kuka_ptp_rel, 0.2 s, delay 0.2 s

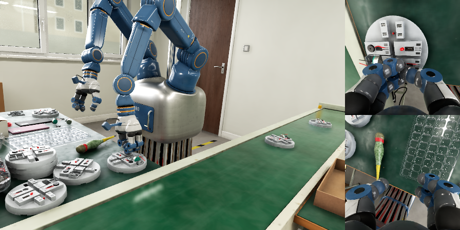R joints -22 45 -11 118 6 3 79, 463 -15 132, 27 27 -93, 31 -93 -18, 50, tips 0 -37 116, 15 36 117, -15 36 117. L joints -2 54 -20 104 139 -24 -61, 461 287 43, 0 21 -98, 0 -98 -21, 0, tips 0 7 107, 16 -6 110, -15 -6 111. Torso joints 191. Camera 929 907 360, -71 -66 -24, -69 72 8

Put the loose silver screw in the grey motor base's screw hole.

R: GRIP(50.7)
L: PTP_REL {A1 0.07, A2 0.11, A3 0.00, A4 -0.06, A5 -0.04, A6 0.06, A7 0.02}
